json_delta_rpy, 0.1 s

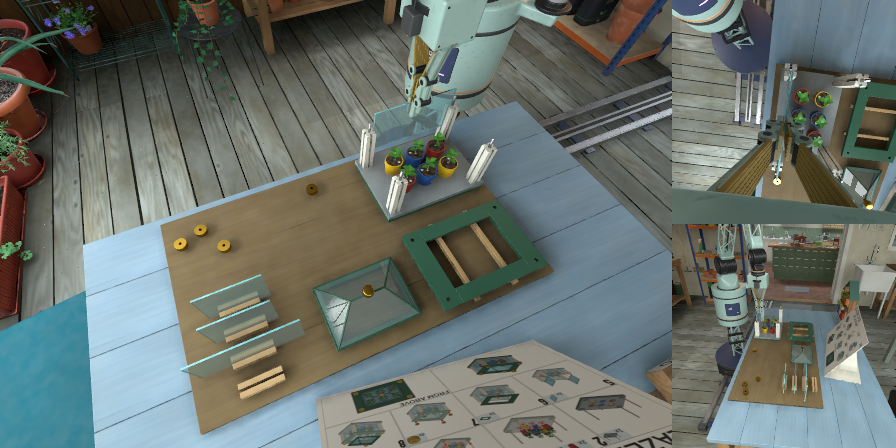R 504 150 177, 0 0 -100, 43 90 0, 2. Base. Camera 1056 413 680, -37 -34 -86, -66 75 -1

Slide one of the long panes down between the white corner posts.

{"arm": {"position": {"x": 0.1, "y": 0.1, "z": -9.7}, "grip": 0.00}}
